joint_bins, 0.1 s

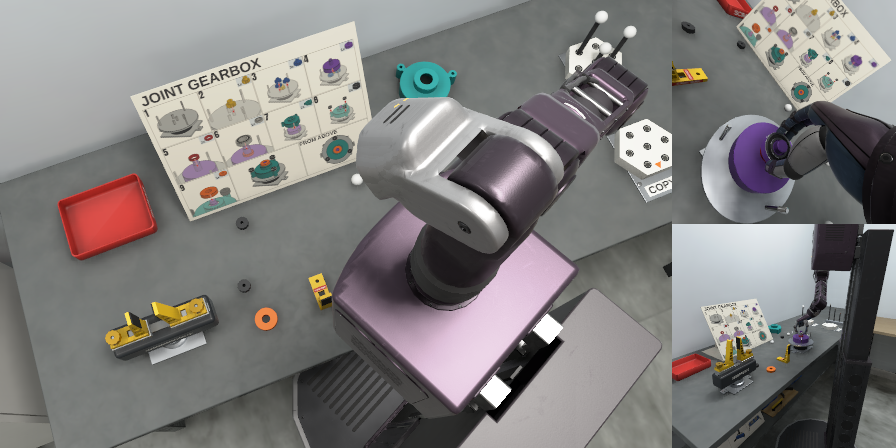R joints -3 62 -88 121 -42 -66 114, 158 -205 107, -1 3 -100, 100 -8 -1, 36, tips 13 13 104, 20 62 106, 5 62 105, -9 34 48, -18 34 43. Torso joints 925. Base. Camera 25 157 1207, 22 -23 -95, -73 -69 0

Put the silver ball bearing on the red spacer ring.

128 127 128 127 128 129 129 67 128 128 128 128 128 128 128 128 128 128 128 128 128 128 128 128 128 128 128
